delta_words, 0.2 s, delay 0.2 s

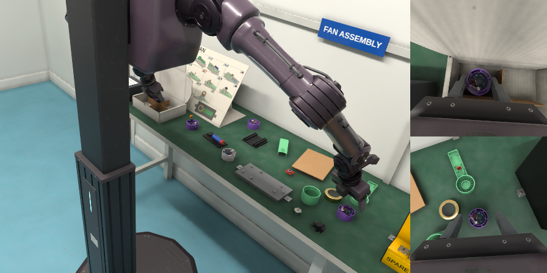R 546 755 879, 40 89 22, 49 0 -87, 72. L -152 805 1572, 33 89 32, 70 0 -72, 53. Base. Camera 829, 5 53 84, 100 -9 0

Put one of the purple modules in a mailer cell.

R right 0 L away 1 tipaway 0 open 15 B500500500
